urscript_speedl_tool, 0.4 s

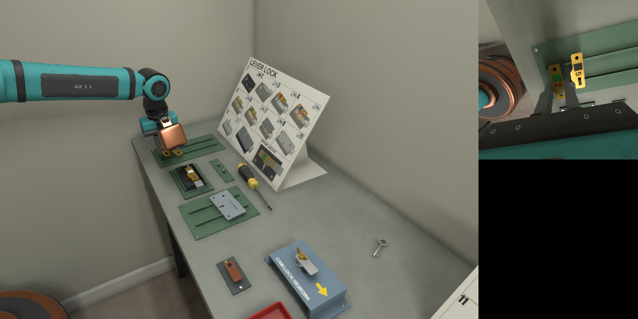R -262 533 836, 0 100 0, 88 0 48, 22. Camera 574, -1 57 82, 100 2 0

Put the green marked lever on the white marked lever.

speedl(in_tool([-0.205, 0.053, -0.026, 0.00, 0.00, 0.00]), a=5)
rq_move(255)
